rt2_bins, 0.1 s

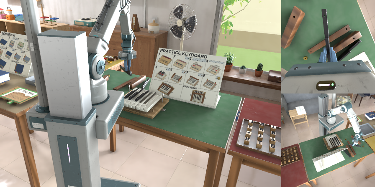R 593 -45 893, 0 0 -100, 63 -78 0, 10. Base. Camera -880 -396 1431, 89 16 -43, 18 -98 2

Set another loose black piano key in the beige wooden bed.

0 109 117 128 128 128 111 255 128 128 128
